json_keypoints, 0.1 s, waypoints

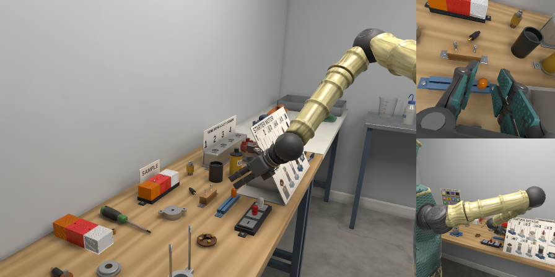R 678 -337 952, 72 -12 -68, -16 -99 0, 34. Camera 284 647 1435, 45 -84 -31, -88 -48 3
{"arm": {"points": [591.2, -323.1, 1034.3, 681.9, -310.5, 952.2, 673.2, -363.5, 952.1]}}

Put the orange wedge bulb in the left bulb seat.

{"arm": {"points": [613.6, -324.2, 1024.8, 705.0, -314.9, 942.5, 693.4, -370.3, 942.9]}}
